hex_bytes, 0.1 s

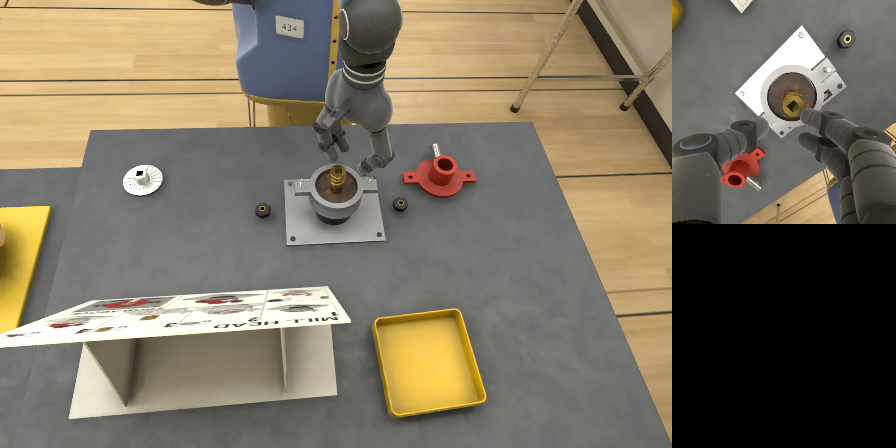R 72 594 492, 2 100 0, -76 1 65, 35, tips 0 -29 176, 15 28 178, -15 28 178. Base. Camera 763, 6 86 51, 100 -7 0

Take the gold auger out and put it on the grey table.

83E82388E80180D826C56800800800800800800800800800800800800
